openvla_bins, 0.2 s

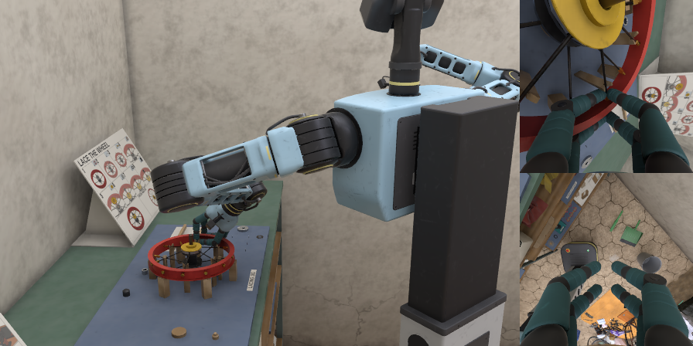R 409 -138 1589, 2 96 30, 80 -19 56, 13, tips 19 -14 131, 19 15 131, -19 15 131, -19 -14 131. L -153 170 1475, -58 61 54, -69 -72 8, 0, tips 19 8 130, 19 -8 129, -19 -6 129, -19 5 129. Base. Camera 683, -2 -95 -30

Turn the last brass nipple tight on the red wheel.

128 128 128 128 128 128 29 128 128 128 128 128 128 128 128 128 128 128 128 127 128 129 128 127 101 0 128 130 129 128 125 130 128 125 130 128 131 130 128 128 128
